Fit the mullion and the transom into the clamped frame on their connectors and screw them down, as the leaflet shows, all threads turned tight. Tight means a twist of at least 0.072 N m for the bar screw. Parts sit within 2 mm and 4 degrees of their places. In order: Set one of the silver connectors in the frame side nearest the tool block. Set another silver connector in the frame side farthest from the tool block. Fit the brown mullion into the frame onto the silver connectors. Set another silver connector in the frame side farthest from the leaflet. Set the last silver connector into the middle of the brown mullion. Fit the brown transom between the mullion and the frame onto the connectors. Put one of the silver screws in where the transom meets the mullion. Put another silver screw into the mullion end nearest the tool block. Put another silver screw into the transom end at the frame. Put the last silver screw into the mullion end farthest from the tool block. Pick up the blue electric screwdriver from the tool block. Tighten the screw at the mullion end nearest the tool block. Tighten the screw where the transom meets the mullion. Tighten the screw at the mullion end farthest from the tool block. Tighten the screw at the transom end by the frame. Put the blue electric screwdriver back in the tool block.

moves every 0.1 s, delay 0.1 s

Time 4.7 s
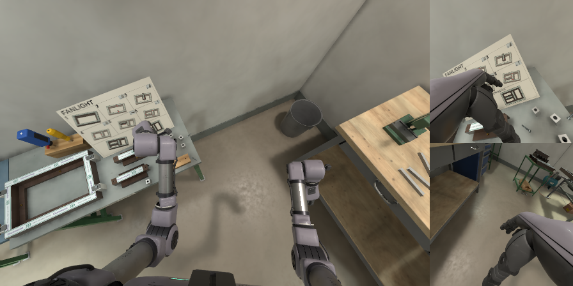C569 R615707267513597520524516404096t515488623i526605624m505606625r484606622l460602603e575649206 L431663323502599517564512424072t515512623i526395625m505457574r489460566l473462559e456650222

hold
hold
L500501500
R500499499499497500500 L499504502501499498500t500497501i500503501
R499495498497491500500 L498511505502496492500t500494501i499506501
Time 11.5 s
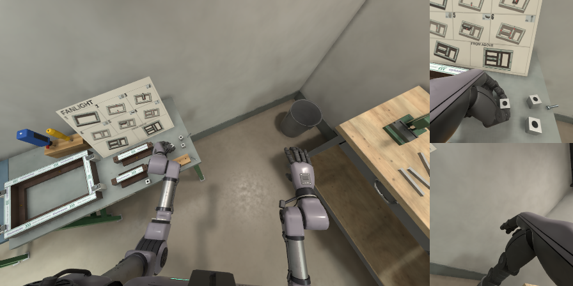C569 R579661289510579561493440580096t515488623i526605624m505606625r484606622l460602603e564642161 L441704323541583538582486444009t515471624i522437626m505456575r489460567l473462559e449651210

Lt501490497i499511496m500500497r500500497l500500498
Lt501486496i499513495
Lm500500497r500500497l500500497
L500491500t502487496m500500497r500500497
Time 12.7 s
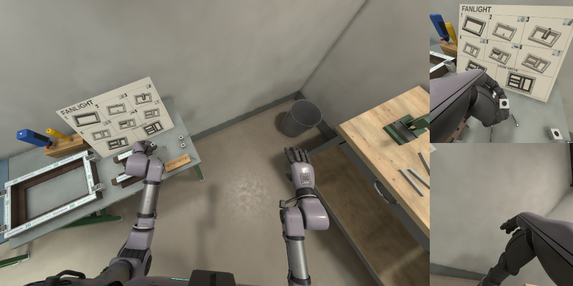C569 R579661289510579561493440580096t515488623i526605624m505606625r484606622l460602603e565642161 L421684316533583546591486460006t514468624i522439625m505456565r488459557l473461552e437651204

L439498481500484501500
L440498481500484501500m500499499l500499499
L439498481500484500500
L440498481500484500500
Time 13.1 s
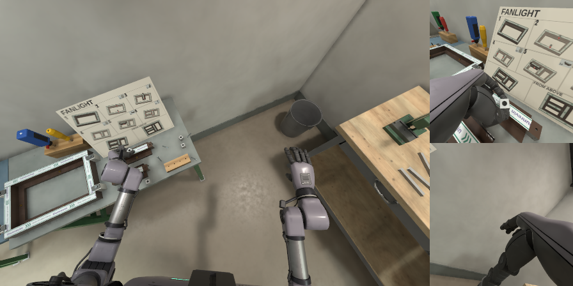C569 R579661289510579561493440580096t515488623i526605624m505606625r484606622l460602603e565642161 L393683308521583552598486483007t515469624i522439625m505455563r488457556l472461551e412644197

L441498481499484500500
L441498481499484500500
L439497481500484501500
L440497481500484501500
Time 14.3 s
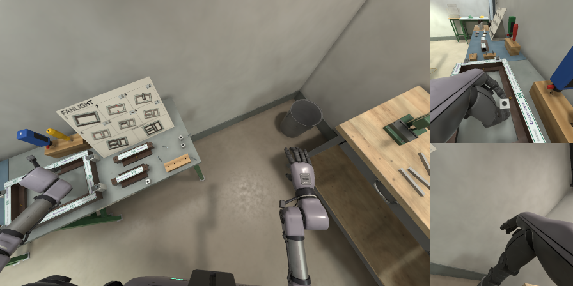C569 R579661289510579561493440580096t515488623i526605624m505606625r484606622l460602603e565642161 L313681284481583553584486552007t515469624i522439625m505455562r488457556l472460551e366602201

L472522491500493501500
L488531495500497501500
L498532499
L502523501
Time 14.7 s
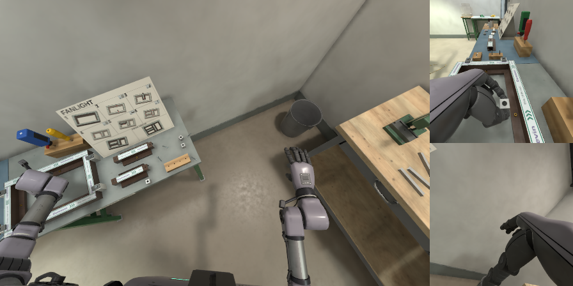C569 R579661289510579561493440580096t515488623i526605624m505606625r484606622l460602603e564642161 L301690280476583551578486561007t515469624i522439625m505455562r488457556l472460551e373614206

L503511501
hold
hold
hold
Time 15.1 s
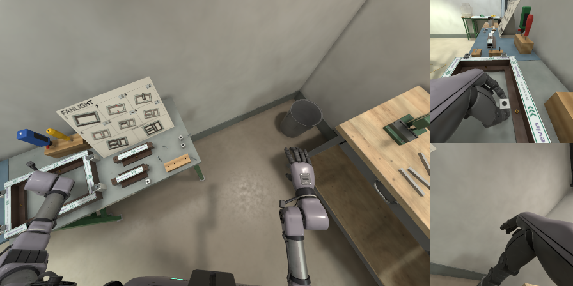C569 R579661289510579561493440580096t515488623i526605624m505606625r484606622l460602603e564642161 L302694280476583551579486560007t515469624i522439625m505455562r488457556l472460551e377620209

hold
hold
L501500500
hold
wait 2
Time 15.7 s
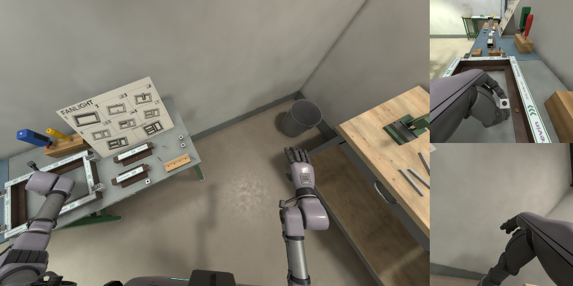C569 R579661289510579561493440580096t515488623i526605624m505606625r484606622l460602603e564642161 L302694280476583551579486560007t515469624i522439625m505455562r488457556l472460551e377620209

L498502505
L495505510500499500500
L493507515
L492507516500499500500
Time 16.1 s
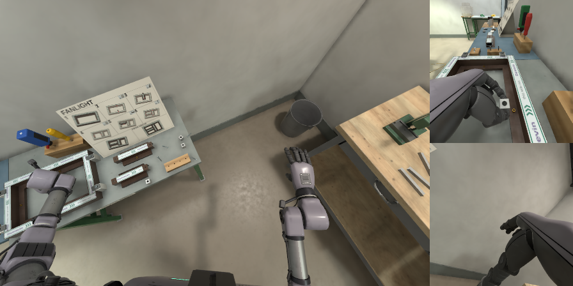C569 R579661289510579561493440580096t515488623i526605624m505606625r484606622l460602603e564642161 L301696283475583550578486561007t515469624i522439625m505455562r488457556l472460551e379622213

L494506513500499500500
L497505508
L499503503
hold
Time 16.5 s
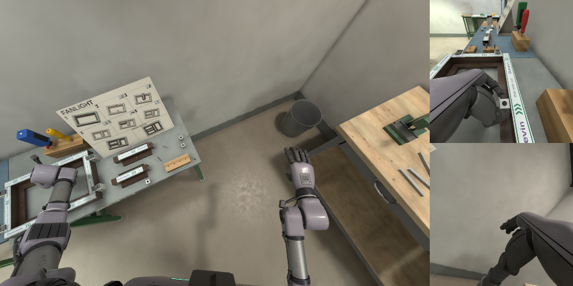C569 R579661289510579561493440580096t515488623i526605624m505606625r484606622l460602603e564642161 L299698288475583550578486561007t515469624i522439625m505455562r488457556l472460551e384625224

hold
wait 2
L500501500
L500502500
L499503501
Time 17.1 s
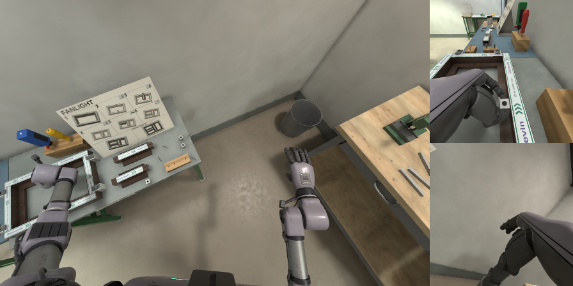C569 R579661289510579561493440580096t515488623i526605624m505606625r484606622l460602603e564642161 L299699288475583550578486562007t515469624i522439625m505455562r488457556l472460551e384626225

L499504501
L500504500
L500504500
hold
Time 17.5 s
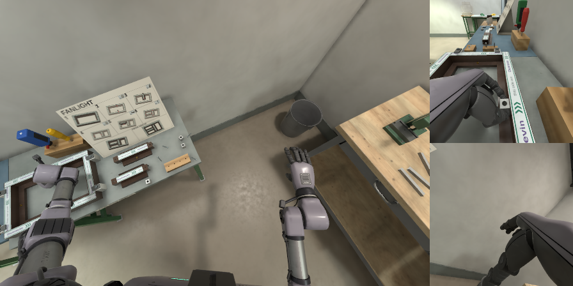C569 R579661289510579561493440580096t515488623i526605624m505606625r484606622l460602603e564642161 L299700288475583550578486561007t515469624i522439625m505455562r488457556l472460551e385626227

hold
hold
L500501500t502490497i499509497
L500502500t501497499i500503499
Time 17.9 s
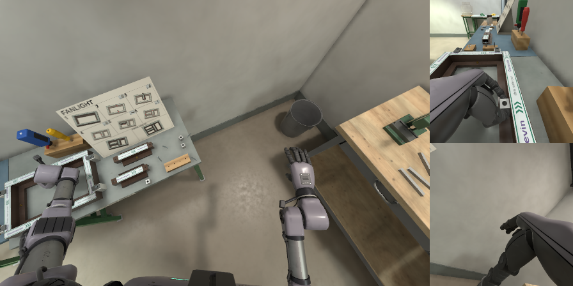C569 R579661289510579561493440580096t515488623i526605624m505606625r484606622l460602603e564642161 L298701288475583550578486561007t515469624i522439625m505455562r488457556l472460551e386626228

L500501500t500501500i500499500
hold
Li500499500
Lt500501500i500499500
Lt500503500i500497500
L500499500t500507500i500494500m500501503r500501503l500501502
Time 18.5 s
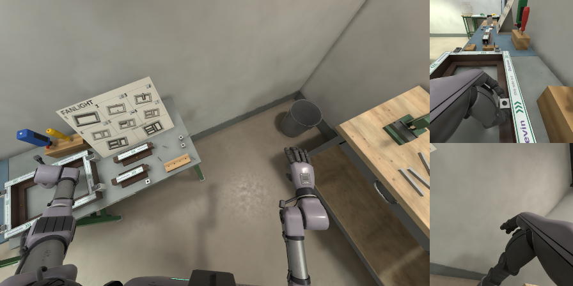C569 R579661289510579561493440580096t515488623i526605624m505606625r484606622l460602603e564642161 L298701288475583550578486562011t515471624i522437625m505455562r488457556l472460551e386626229

L501495498i501494500m500502507r500502506l500501504
L501490496t501506500m500502508r500503507l500501505
L503484492t501503501m500500506r500501505l500501505
L505479488t500500501i500499501m500499505r500500504l500501504
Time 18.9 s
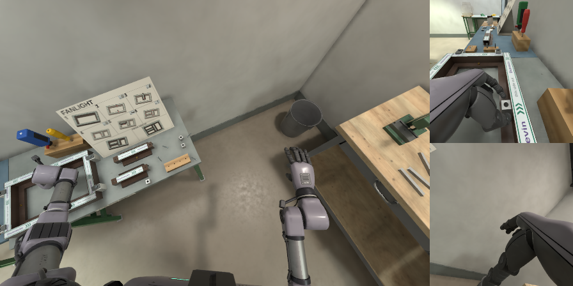C569 R579661289510579561493440580096t515488623i526605624m505606625r484606622l460602603e564642161 L299698287475583550577486562020t515478624i522431625m505457570r489460562l473461555e384626225

L507476483t500499500l500501503
L509473480m500500502r500500502
L509476482l500500501
L507482487
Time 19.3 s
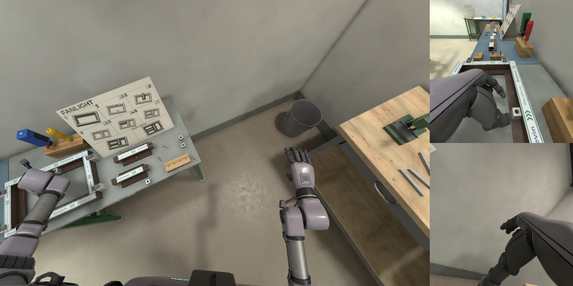C569 R579661289510579561493440580096t515488623i526605624m505606625r484606622l460602603e565642161 L302687279474583550577487562020t515478624i523430626m505456574r489460566l473463559e374616207

L505490493
hold
hold
hold
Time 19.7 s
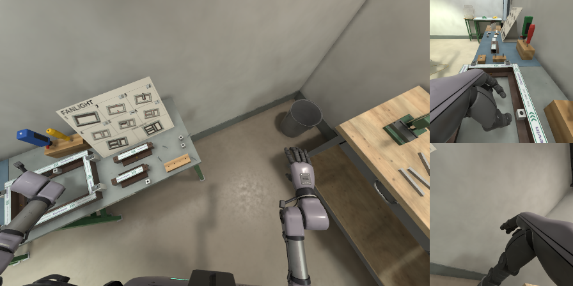C569 R579661289510579561493440580096t515488623i526605624m505606625r484606622l460602603e564642161 L304684276475583550577486562020t515478624i523430626m505456574r489460566l473462559e367605202

hold
hold
hold
L499500500
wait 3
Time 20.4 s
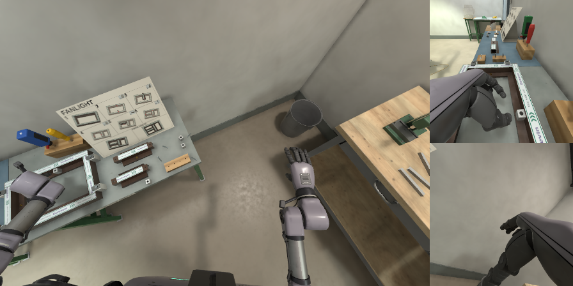C569 R579661289510579561493440580096t515488623i526605624m505606625r484606622l460602603e564642161 L304683277475583550578486562020t515478624i523430626m505456574r489460566l473462559e367605202

L515500504500505500500
L532499509500510500500
L546500513501515500500
L555500517502518500500
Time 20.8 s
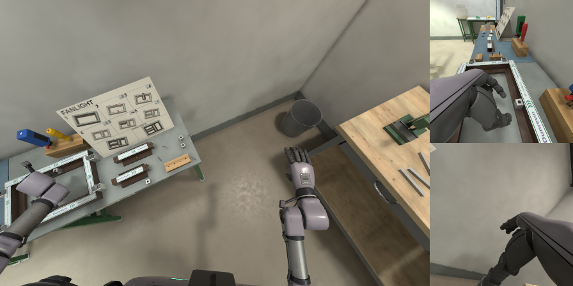C569 R579661289510579561493440580096t515488623i526605624m505606625r484606622l460602603e564642161 L313683279480583553583486553020t515478624i523430626m505456574r489460566l473462559e366602200

L559499518502519500500
L560499518501520500500
L560500519501520500500
L560500519502520500500
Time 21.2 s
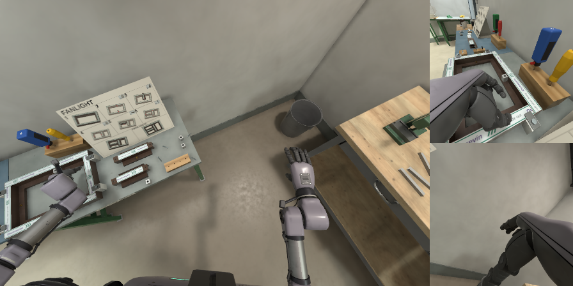C569 R579661289510579561493440580096t515488623i526605624m505606625r484606622l460602603e564642161 L339683287495582558595486527020t515478624i523430626m505456574r489460566l473462559e367603194

L560499519502520499500
L559499518502520499500
L558499518502520499500
L560500519502520499500
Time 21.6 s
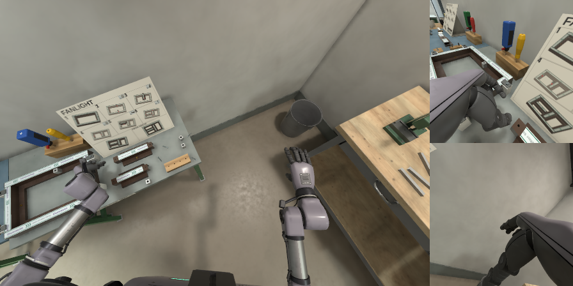C569 R579661289510579561493440580096t515488623i526605624m505606625r484606622l460602603e564642161 L366682295513580558599485498020t515478624i523430626m505456574r489460566l473462559e377616189

L559500519502519499500
L559499519502519499500
L559499519502520499500
L559499519501520499500
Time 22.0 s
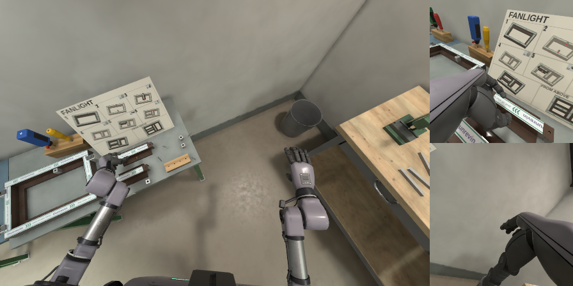C569 R579661289511579561493440580096t515488623i526605624m505606625r484606622l460602603e564642161 L393682303531579554594485469020t515478624i523430626m505456574r489460566l473462559e395633187

L559499519501520499500
L560499519501520498500
L559499519501520498500
L558500519501520499500
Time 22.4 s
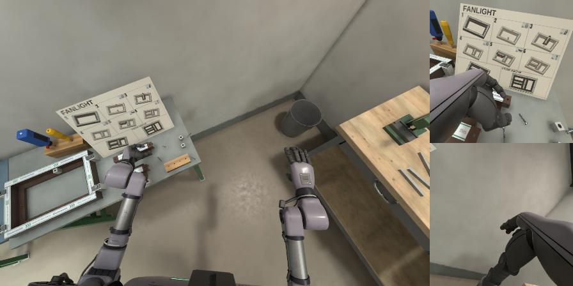C569 R579661289511579561493440580096t515488623i526605624m505606625r484606622l460602603e564642161 L420682311547577543580484442020t515478624i523430626m505456574r489460566l473462559e416645193

L556502518501519499500
L551506517500518498500
L539516513500513499500
L524527509500506500500
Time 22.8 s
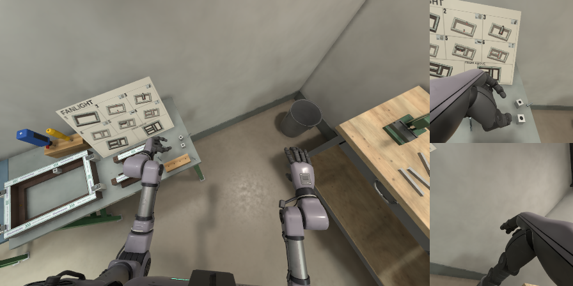C569 R579661289511579561493440580096t515488623i526605624m505606625r484606622l460602603e564642161 L444683319558576530561484423020t515478624i523430626m505456574r489460566l473462559e436651202

L512531504
L505526501
L501515500
hold
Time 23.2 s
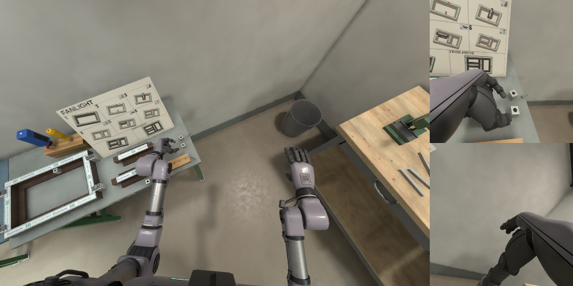C569 R579661289510579561493440580096t515488623i526605624m505606625r484606622l460602603e564642161 L449695320559576528559484421020t515478624i523430626m505456574r489460566l473462559e443651205

L500501500
hold
L501501500
L505506502
L509512505
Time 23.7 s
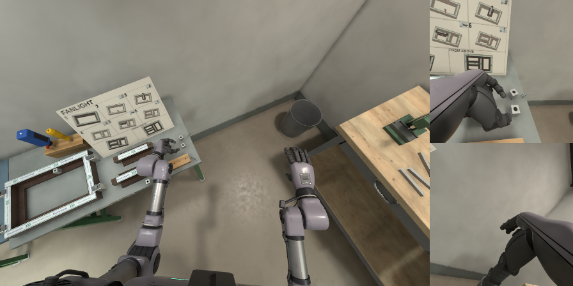C569 R579661289510579561493440580096t515488623i526605624m505606625r484606622l460602603e564642161 L449696320559576528559484421020t515478624i523430626m505456574r489460566l473462559e444651205

L513515507500499500500
L513517506
L512514505
L508510504
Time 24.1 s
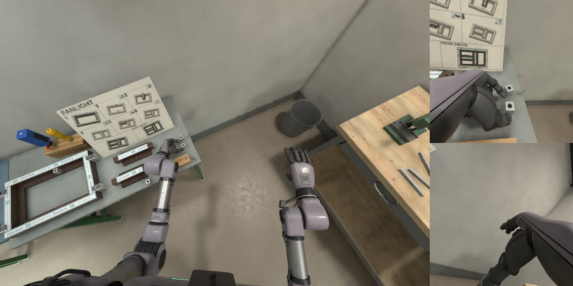C569 R579661289510579561493440580096t515488623i526605624m505606625r484606622l460602603e564642161 L454702323559576529560483422020t515478624i523430626m505456574r489460566l473462559e449651209

L504506502
L501502501
hold
hold
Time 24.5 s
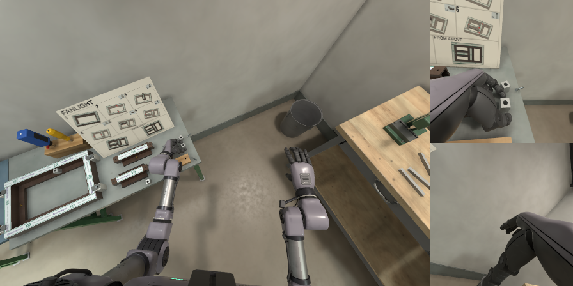C569 R579661289510579561493440580096t515488623i526605624m505606625r484606622l460602603e564642161 L457705324558576529560484422020t515478624i523430626m505456574r489460566l473462559e451651210

hold
Lt500499500i500503499
Lt500496500i499507499
Lt500492500
Lt500490500i500504500
Lt500497500i500503500
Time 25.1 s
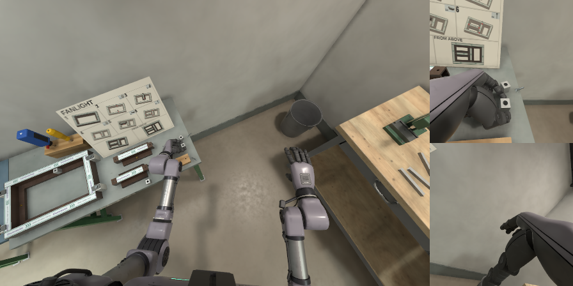C569 R579661289510579561493440580096t515488623i526605624m505606625r484606622l460602603e564642161 L457705324558576529560484422011t515472624i522436625m505456574r489460566l473462559e451651210

Lt500497500i500503500
Lt500498499i500503499
Lt501492498i500507498m500500498r500500498l500500498
Lt501487496i499512496m500500497r500500497
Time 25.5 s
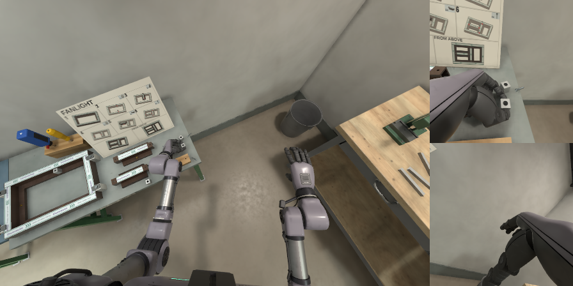C569 R579661289510579561493440580096t515488623i526605624m505606625r484606622l460602603e564642161 L457705324558576529560484422008t515470624i522437625m505457574r489460566l473462559e451651210

Lm500500497r500500497l500500497
L500498500t502487496i499512496m500500497r500500497
L500489500m500500497r500500497l500500498
L500479500m500500497r500500497l500500498
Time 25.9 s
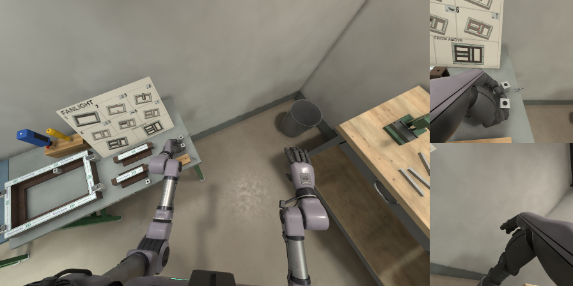C569 R579661289510579561493440580096t515488623i526605624m505606625r484606622l460602603e564642161 L457704324558576529560483422006t514468624i522438625m505456570r489460562l473462556e451651210

L500469500i499513496m500500497r500500497l500500498
L500463500
L500466500t503488497m500500497r500499497l500499498
L500473500
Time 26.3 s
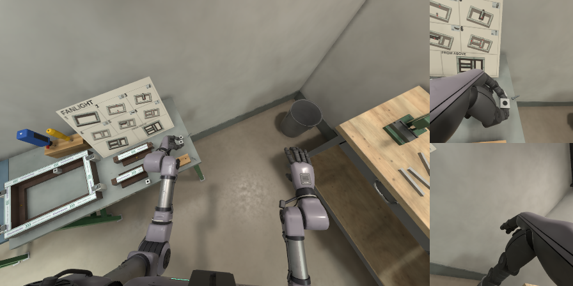C569 R579661289510579561493440580096t515488623i526605624m505606625r484606622l460602603e564642161 L457690324558576529560484422006t514468624i522438625m505456566r489460558l473462554e452651209

L500486500
Lm500499498r500499499l500499498
hold
L500500501
hold
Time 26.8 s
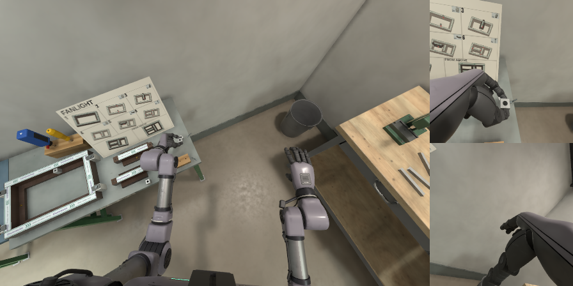C569 R579661289510579561493440580096t515488623i526605624m505606625r484606622l460602603e564642161 L457685324558576529560484422007t514468624i522439625m505455563r488458556l472461551e452651209

B497504499
B493510497
B487516494
B482523491
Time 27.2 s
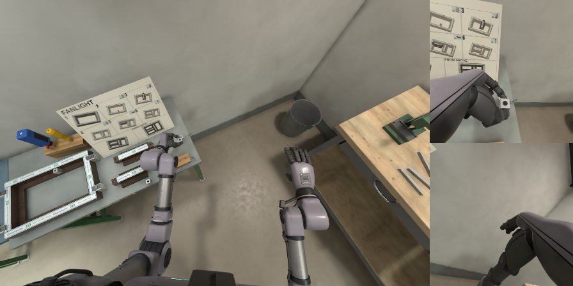C569 R577661289510579561492440580096t515488623i526605624m505606625r484606622l460602603e562642161 L455685323558576529560484422007t514468624i522439625m505455563r488458556l472461551e450652209

B477529488
B473535486
B469540484
B467544483
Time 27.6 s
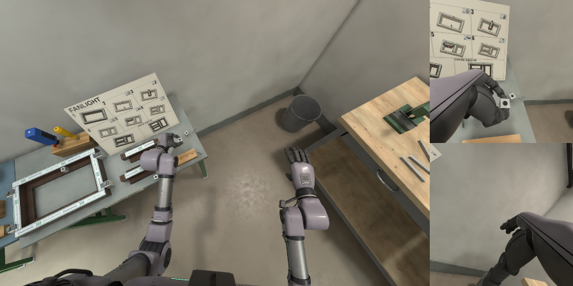C569 R578662288511579561493440580096t515488623i526605624m505606625r484606622l460602603e562643161 L456686324559576529560484421007t514468624i522439625m505455563r488458556l472461551e450652209

Lt504487496i499513495r500499500l500499500 B464548481
L500499500 B461551480
B459554479
B458556478
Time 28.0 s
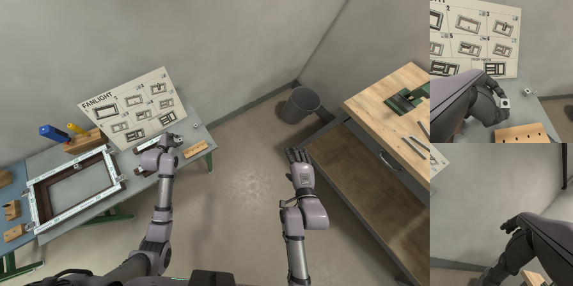C569 R571665285511579560494440580096t515488623i526605624m505606625r484606622l460602603e555646157 L449689321559576528559484421007t515469624i522439625m505455563r488457556l472460551e443655206

B458555478
L500500501501500499500 B458555478
L500500500 B459555479
B460553480
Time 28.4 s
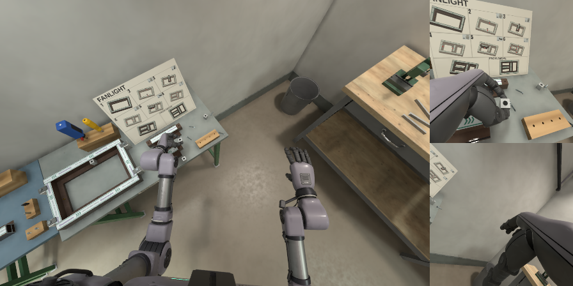C569 R575667290511579560494440580096t515488623i526605624m505606625r484606622l460602603e559648162 L453691326559575529559484421007t515469624i522439625m505455563r488457556l472460551e447658211

B462550480
B466545482
B468542483
B472536486
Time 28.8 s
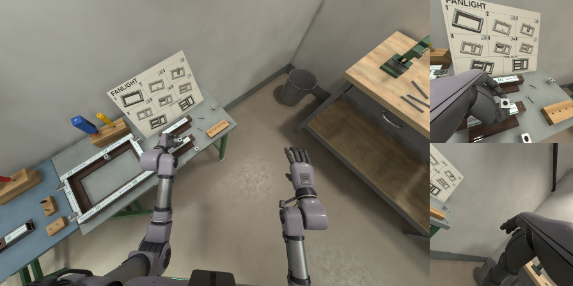C569 R574662288511579560493440580096t515488623i526605624m505606625r484606622l460602603e557643161 L451686325559575529559484421007t515469624i522439625m505455563r488457556l472460551e445652210

B476531488
B481525490
B486518493
B491512495
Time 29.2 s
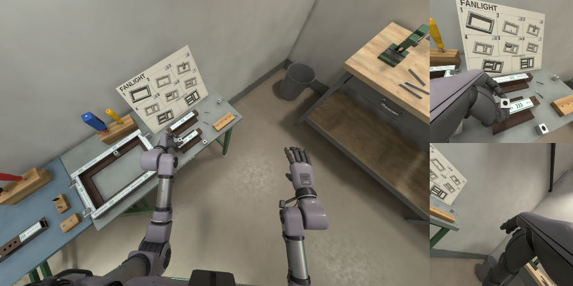C569 R578660291510579560493440580096t515488623i526605624m505606625r484606622l460602603e563640163 L455684326559575529560484421007t515469624i522439625m505455563r488457556l472460551e450650212

B496505498
hold
hold
hold
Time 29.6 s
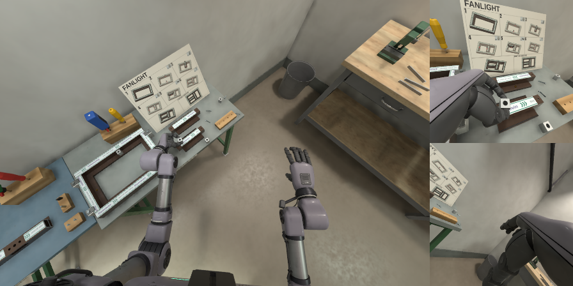C569 R576661289511579561493440580096t515488623i526605624m505606625r484606622l460602603e561642162 L454685325559575529560484421007t515469624i522439625m505455563r488457556l472460551e448651210

hold
hold
hold
L491499495500505500500
